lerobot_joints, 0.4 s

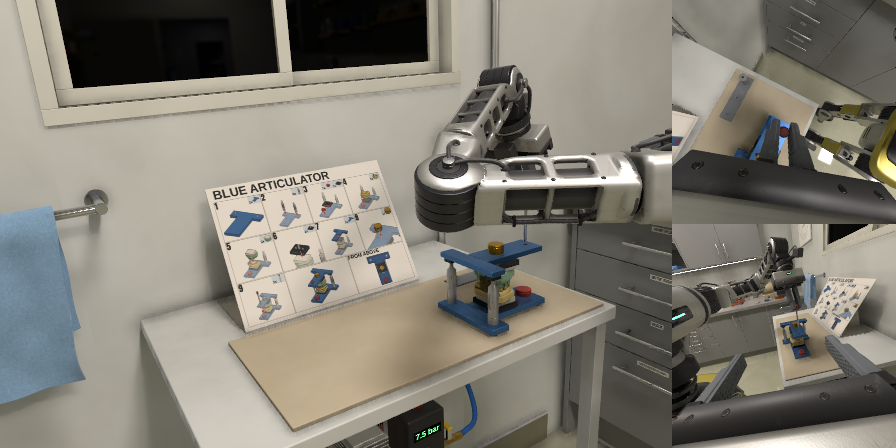R joints 22 26 8 124 -69 89 -37, 342 -116 270, 0 99 -15, 100 1 6, 110. L joints 86 64 -60 119 -73 87 -11, 389 182 245, 16 -42 -89, -94 -35 0, 13. Torso joints 440. Base. Camera -372 860 474, 90 -34 -28, -38 -92 -8
{"right_j1.pos": 21.8, "right_j2.pos": 25.5, "right_j3.pos": 8.0, "right_j4.pos": 124.3, "right_j5.pos": -69.0, "right_j6.pos": 89.1, "right_j7.pos": -37.0, "right_grip.pos": 100, "left_j1.pos": 85.6, "left_j2.pos": 63.5, "left_j3.pos": -60.0, "left_j4.pos": 119.0, "left_j5.pos": -72.9, "left_j6.pos": 87.4, "left_j7.pos": -10.8, "left_grip.pos": 11, "t1.pos": 440.3, "forward.pos": 0.0, "left.pos": 0.0, "turn_left.pos": 0.0}

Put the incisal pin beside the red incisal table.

{"right_j1.pos": 21.8, "right_j2.pos": 25.6, "right_j3.pos": 8.1, "right_j4.pos": 124.3, "right_j5.pos": -69.0, "right_j6.pos": 89.1, "right_j7.pos": -37.0, "right_grip.pos": 100, "left_j1.pos": 84.3, "left_j2.pos": 64.0, "left_j3.pos": -60.4, "left_j4.pos": 119.6, "left_j5.pos": -73.7, "left_j6.pos": 86.3, "left_j7.pos": -11.8, "left_grip.pos": 0, "t1.pos": 440.3, "forward.pos": -0.2, "left.pos": 0.0, "turn_left.pos": 0.0}
